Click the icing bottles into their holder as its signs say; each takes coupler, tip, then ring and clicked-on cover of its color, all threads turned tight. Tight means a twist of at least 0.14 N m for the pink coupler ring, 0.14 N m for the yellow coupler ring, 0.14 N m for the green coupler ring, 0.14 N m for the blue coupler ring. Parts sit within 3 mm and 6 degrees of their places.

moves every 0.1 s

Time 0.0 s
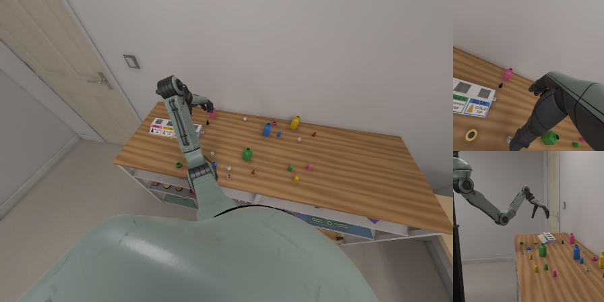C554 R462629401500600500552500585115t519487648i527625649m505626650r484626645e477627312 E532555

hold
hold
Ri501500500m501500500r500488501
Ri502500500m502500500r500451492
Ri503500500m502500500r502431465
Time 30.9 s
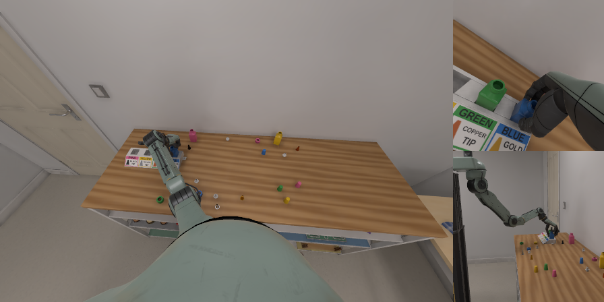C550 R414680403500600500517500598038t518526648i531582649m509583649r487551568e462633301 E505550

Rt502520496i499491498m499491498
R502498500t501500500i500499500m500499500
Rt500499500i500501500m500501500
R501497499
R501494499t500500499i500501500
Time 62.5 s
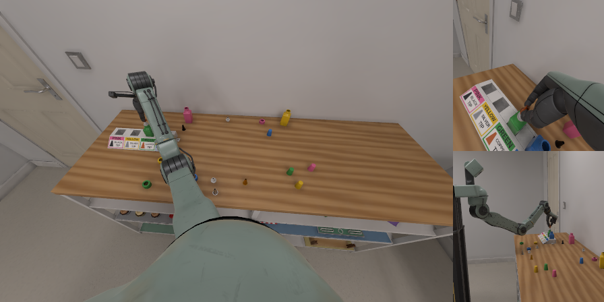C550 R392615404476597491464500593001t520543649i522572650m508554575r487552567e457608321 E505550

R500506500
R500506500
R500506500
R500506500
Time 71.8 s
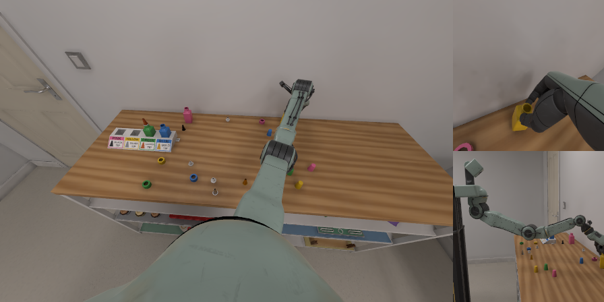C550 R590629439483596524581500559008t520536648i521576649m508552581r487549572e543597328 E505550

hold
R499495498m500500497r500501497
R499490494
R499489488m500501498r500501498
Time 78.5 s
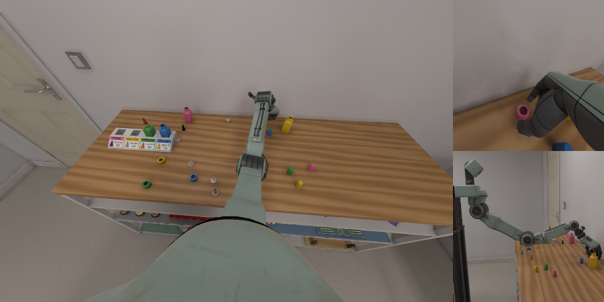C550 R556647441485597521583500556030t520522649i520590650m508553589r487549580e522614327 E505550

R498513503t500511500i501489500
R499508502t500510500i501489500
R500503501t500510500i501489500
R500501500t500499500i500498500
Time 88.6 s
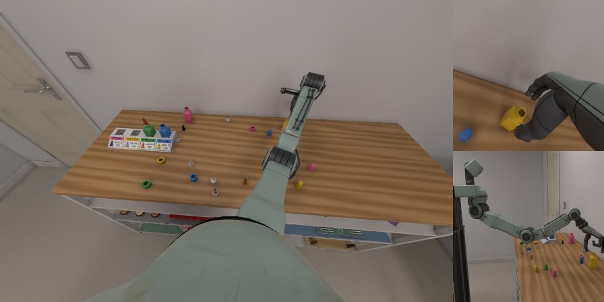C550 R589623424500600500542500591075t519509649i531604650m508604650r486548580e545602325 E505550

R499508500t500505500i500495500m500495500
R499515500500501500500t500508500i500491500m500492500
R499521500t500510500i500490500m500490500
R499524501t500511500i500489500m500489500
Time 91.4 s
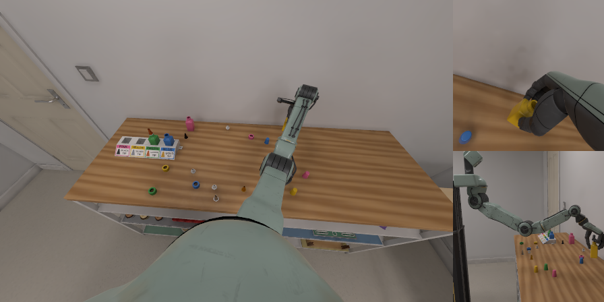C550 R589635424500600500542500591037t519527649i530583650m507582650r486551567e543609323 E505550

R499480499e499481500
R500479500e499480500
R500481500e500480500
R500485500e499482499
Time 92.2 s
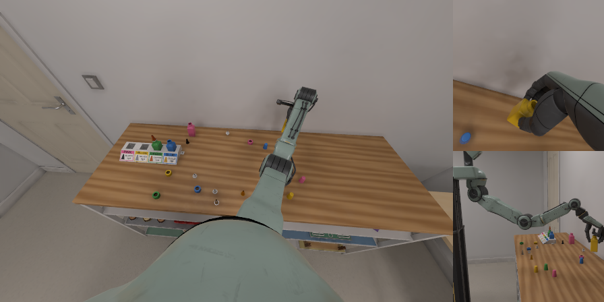C550 R589637424500600500542500591037t519527649i530583650m507582650r486551567e543609322 E505550

hold
R499498499
R496499497
R492501494500499500500
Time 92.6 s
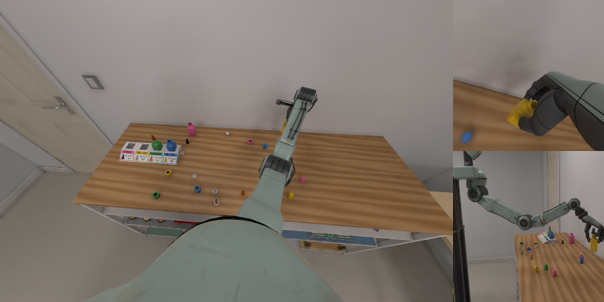C550 R588637423500600500542500591037t519527649i530583650m507582650r486551567e543609322 E505550

R484502489500498500500
R476502484500496500500
R468504478500495500500
R462504474499494500500
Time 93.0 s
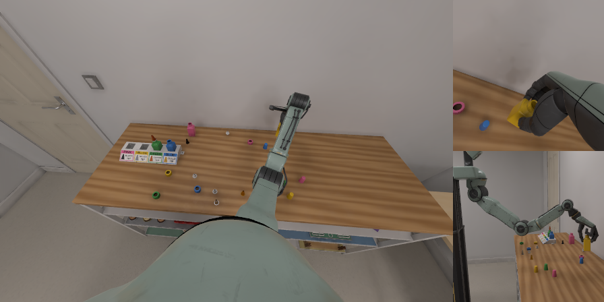C550 R578638416500600501538499593037t519527649i530583650m507582650r486551567e538620317 E505550

R457505471499493500500
R455506469499492500500
R455506468499492501500
R454506469499493501500
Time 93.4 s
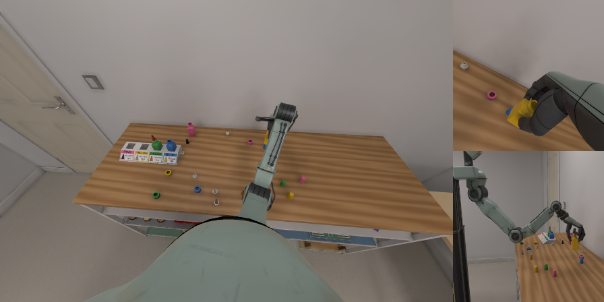C550 R557641401501600501526499597037t519527649i530583650m508582650r486551567e529634307 E505550

R455507469499493501500
R455507468499492501500
R455507468498492500500
R454506469498493500500
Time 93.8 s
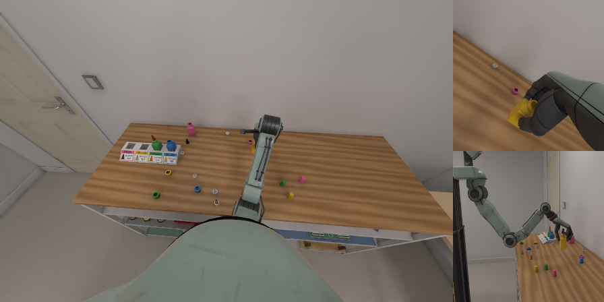C550 R537644387501600501515499599037t519527649i530583650m508582650r486551567e519645297 E505550

R454506469499493501500
R454507469499492501500
R455507469499492501500
R455506469499493501500t501528492m500487496
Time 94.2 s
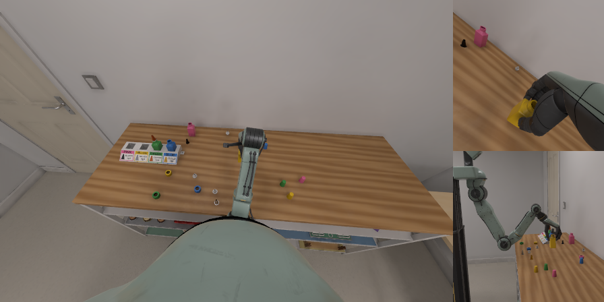C550 R517647373501600501504499600037t519527649i530583650m508582650r486551567e511652286 E505550

R455506469499493501500
R455506469499492501500
R456505470499492501500
R459505472499493500500
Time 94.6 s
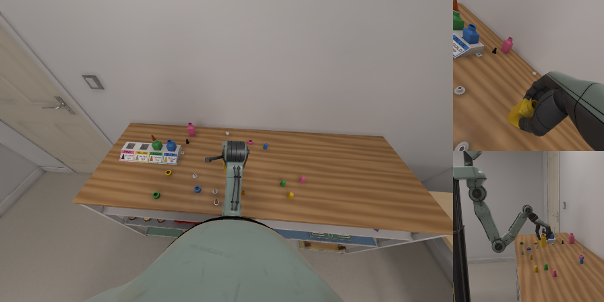C550 R498650359501600501493499600037t518527648i531583650m508583650r486551567e504657274 E505550

R466504477499495500500
R473503482499496501500
R482502488500497501500
R490501492500498501500
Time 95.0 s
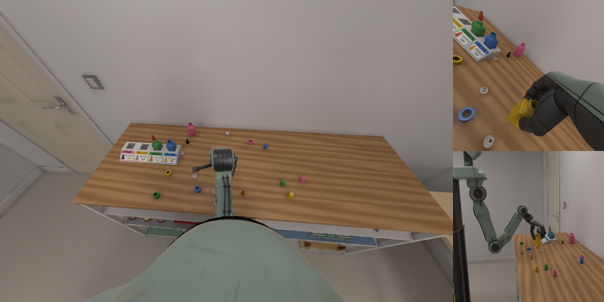C550 R488651352501600501487499599037t518527648i531583650m508583650r486551567e500659267 E505550

R495500496
Rt503527493
hold
hold
B500500501
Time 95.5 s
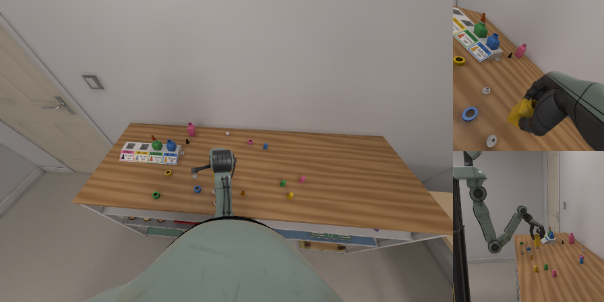C550 R487651351500600500487500599037t518527648i531583650m508583650r486551567e500659266 E505550

B499500505
B498500511
B497500518
B496500524
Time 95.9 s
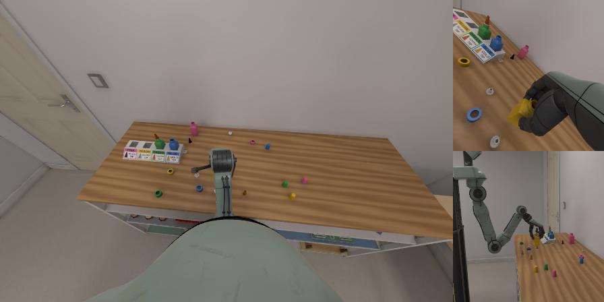C550 R487651351500600500487500599037t518527648i531583650m508583650r486551567e500659266 E505550

B495500529
B494500534
R499499500 B493500539
B492500544
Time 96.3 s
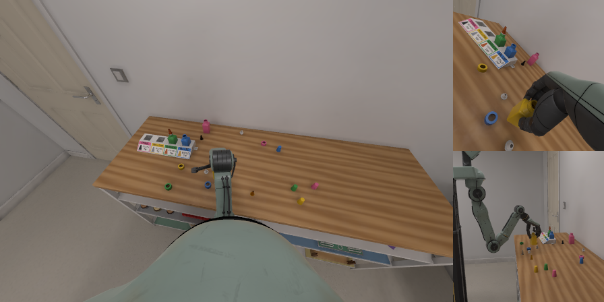C550 R487651351500600500487500599037t518527648i531583650m508583650r486551567e500659266 E505550

Rt504527493 B491500549
R500500500500499500500 B491500553
B490499557
R500499500 B489499561
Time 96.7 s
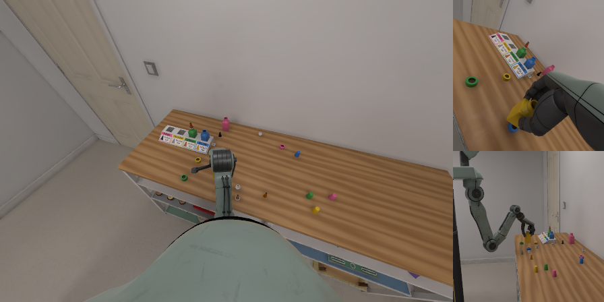C550 R487652352500600500486500599037t519527648i531583650m508583650r486551567e500659266 E505550

B488499564
R499499499 B488499566
B488499568
B488499570
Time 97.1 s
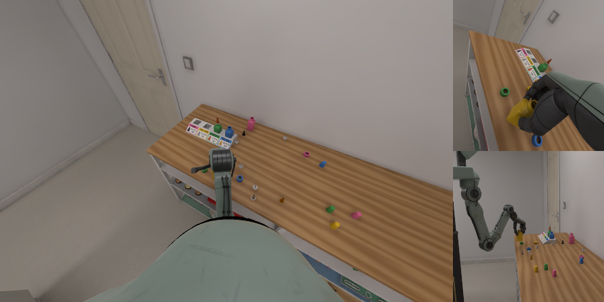C550 R487651352500600500486500599037t519527648i531583650m508583650r486551567e500659266 E505550

B487499572
B487499572
B487499573
B487499572
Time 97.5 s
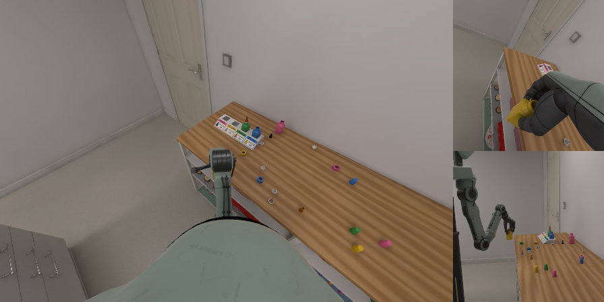C550 R487651352500600500486500599037t519527648i531583650m508583650r486551567e500659266 E505550

B487499571
B487499570
B487499569
B488499566
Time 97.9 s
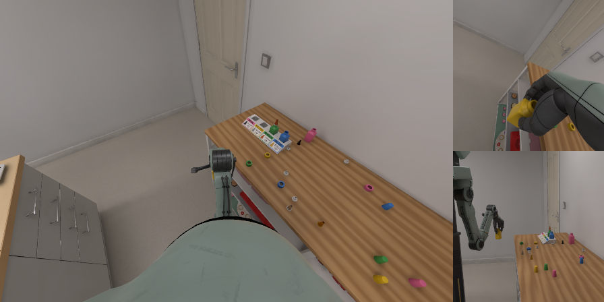C550 R487651352500600500486500599037t519527648i531583650m508583650r486551567e500659266 E505550

B489499562
B489499559
B490499556
B491499552
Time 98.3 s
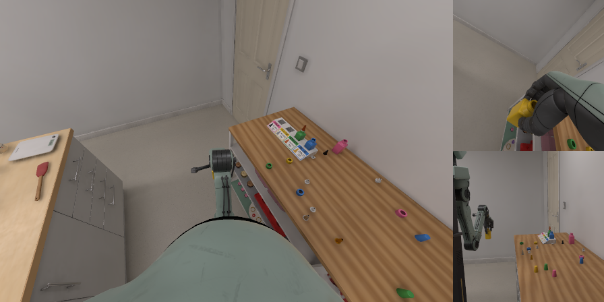C550 R487651352500600500486500599037t519527648i531583650m508583650r486551567e500659266 E505550

B491499547
R501500500 B492499542
B493500537
R501499500 B494500532
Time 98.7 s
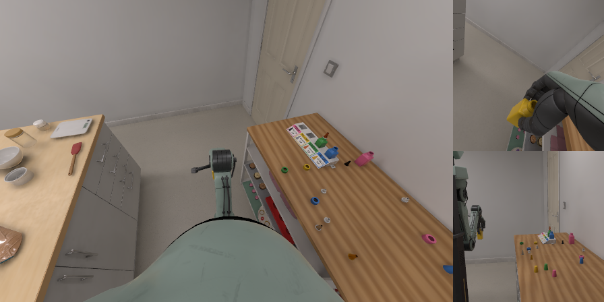C550 R487652352500600500486500599037t519527648i531583650m508583650r486551567e500659266 E505550

B495500527
B496500522
B497500516
R501499500 B498500510
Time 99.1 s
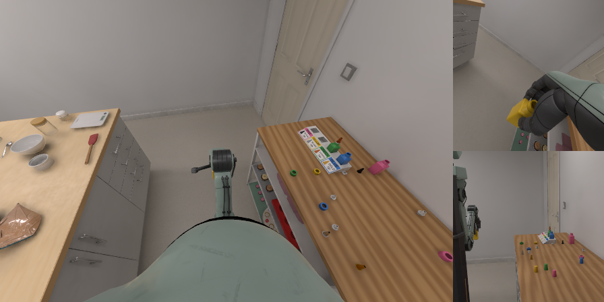C550 R487651352500600500486500599037t519527648i531583650m508583650r486551567e500659266 E505550

B499500504
R501500500 B503500501
B512500500
B523500499
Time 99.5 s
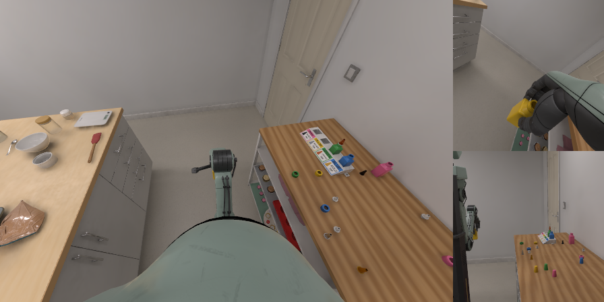C550 R487651352500600501486499599037t519527648i531583650m508583650r486551567e500659267 E505550

B534500498
B543500498
B549499499
B553499499
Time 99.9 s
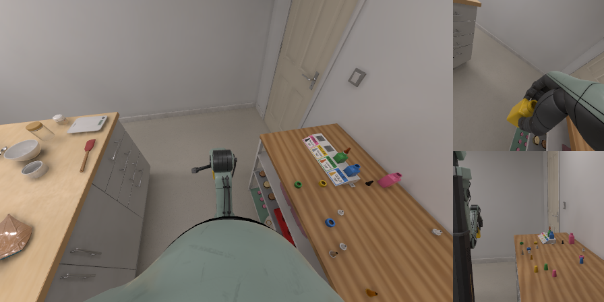C550 R487652351500600500486500599037t519527648i531583650m508583650r486551567e500659266 E505550

B556500501
B557500502
B555500501
B550500500
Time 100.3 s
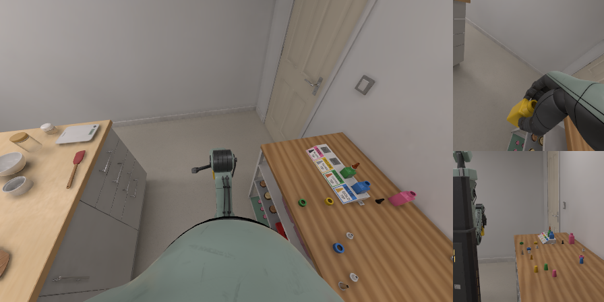C550 R487652351500600500486500599037t519527648i531583650m508583650r486551567e500659266 E505550

B544500501
B536500500
B526500500
B515500500
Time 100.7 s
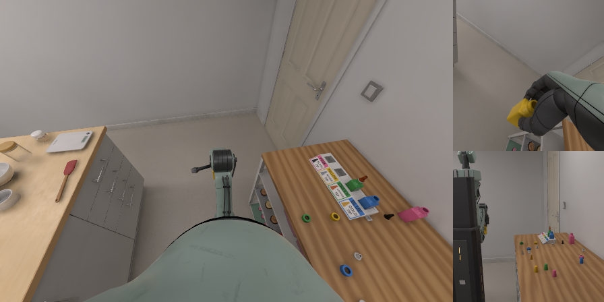C550 R487652351500600500486500599037t519527648i531583650m508583650r486551567e500659265 E505550

R500498498
B501500497
B500500492
B500500486
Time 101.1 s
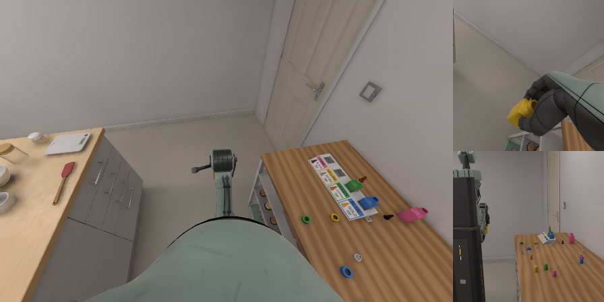C550 R487651352500600500486500599037t519527648i531583650m508583650r486551567e500659267 E505550

B500500481
B501500475
R501499499500501500500 B502500470
B502500466
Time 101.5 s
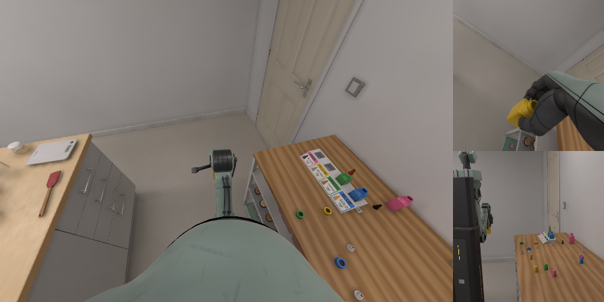C550 R487651352500600500487500599037t519527648i531583650m508583650r486551567e500659266 E505550

B501500461
B501500456
B502500452
B502500449
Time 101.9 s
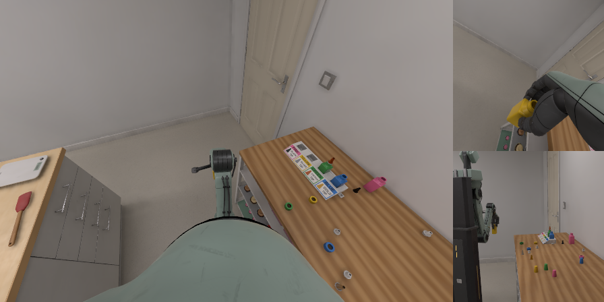C550 R487651352500600500487500599037t519527648i531583650m508583650r486551567e500659266 E505550

B502500446
B503500442
R501499500 B503500439
B502500437
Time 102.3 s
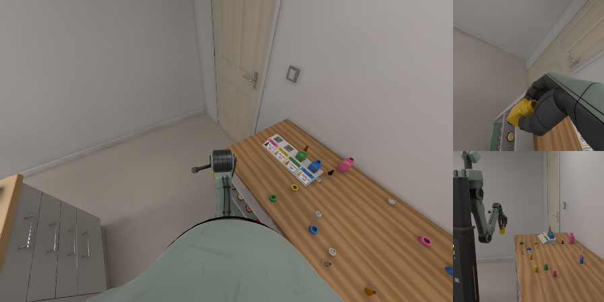C550 R487651352500600500487500599037t519527648i531583650m508583650r486551567e500659266 E505550

B502499435
B503499433
B503499432
B503499431
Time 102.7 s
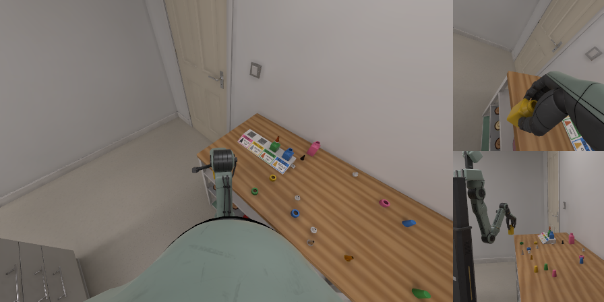C550 R488651352500600500487500599037t519527648i531583650m508583650r486551567e500659266 E505550

B503499431
B502499431
B502499432
B503499433
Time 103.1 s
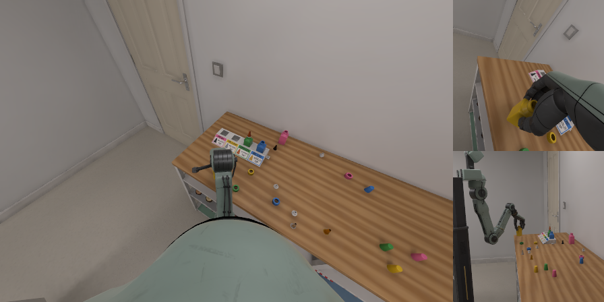C550 R488651352500600500487500599037t519527648i531583650m508583650r486551567e500659266 E505550

B503499434
B502499436
B502499438
B502499441
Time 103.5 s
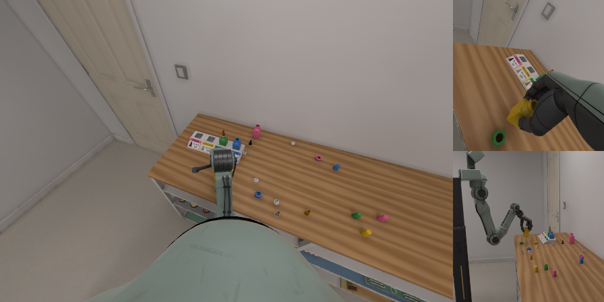C550 R488651352500600500487500599037t519527648i531583650m508583650r486551567e500659266 E505550

B502499443
B502499446
B502499450
B501499455
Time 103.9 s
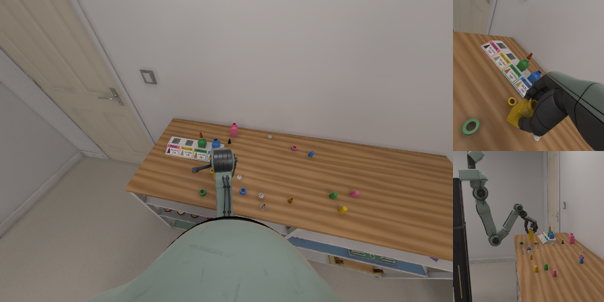C550 R488651352500600500487500599037t519527648i531583650m508583650r486551567e500659266 E505550

B501499459
R499499499 B501499462
B501499467
B501499472
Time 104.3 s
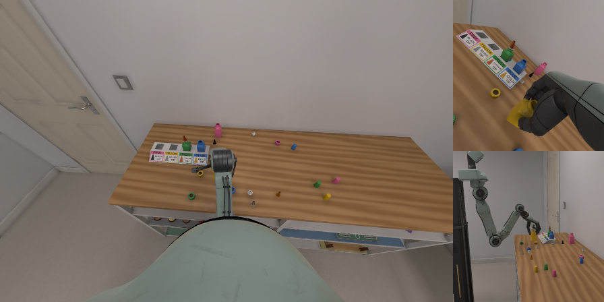C550 R487651352500600500487500599037t519527648i531583650m508583650r486551567e500659266 E505550

B501499477
B500499483
R499500500 B500499488
B500499493
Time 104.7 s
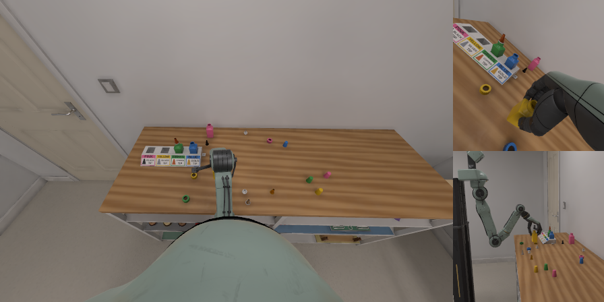C550 R487651352500600500487500599037t519527648i531583650m508583650r486551567e500659266 E505550

hold
hold
R498496502 B500500500
R494493504
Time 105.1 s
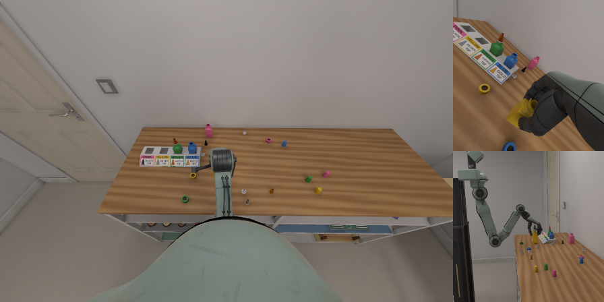C550 R487651352500600500487500599037t519527648i531583650m508583650r486551567e500659267 E505550

R489489509500501500500
R484487514
R477484519500501500500
R471482522500501500500
